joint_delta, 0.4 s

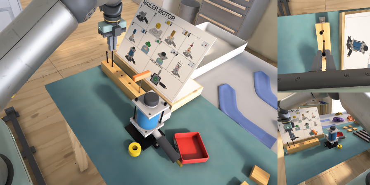R joints -7 56 41 68 -36 68 -43, 616 299 982, -1 -1 -100, 100 0 -1, 8. Torso joints 575. Camera 200 -342 1474, 49 51 -71, 78 -62 9

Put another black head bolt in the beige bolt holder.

R499507496503497490502492
